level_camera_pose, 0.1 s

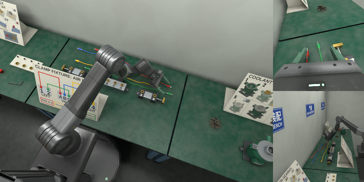R 226 1023 521, 69 62 -37, -47 0 -88, 80. Base. Camera 1088, 3 90 43, 100 -3 0
R556756380569562463453500412080 B500500500

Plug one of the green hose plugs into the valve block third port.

R561760378570561463453500412040
